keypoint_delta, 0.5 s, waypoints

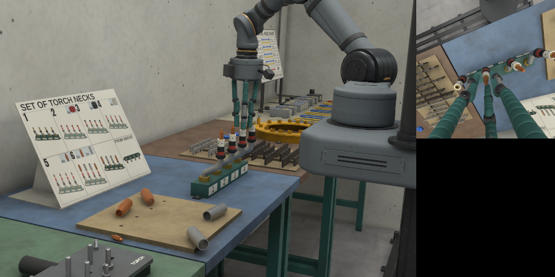R 118 299 1658, 0 100 0, -4 0 -100, 30. Base. Camera 475, 1 21 98, 100 -3 0

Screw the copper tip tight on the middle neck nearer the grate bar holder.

R500502500498499470501499530 B500500500
